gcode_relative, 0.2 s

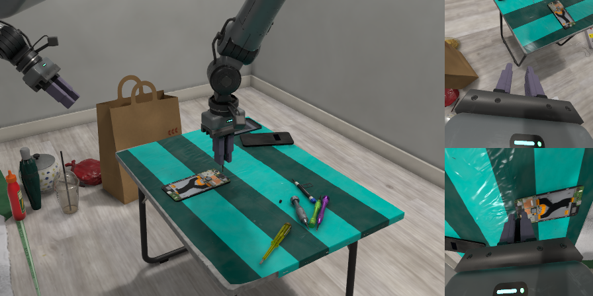R 189 -442 59, 0 0 -100, -64 77 1, 13. L 319 -19 137, 3 -69 -72, -100 -4 0, 29. Base. Camera -843 -553 637, 88 10 -47, 11 -99 0

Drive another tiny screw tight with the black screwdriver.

T1 G91 G1 X4.6 Y3.1 Z-0.2 A0.1 B0.0 C22.9 S0.0
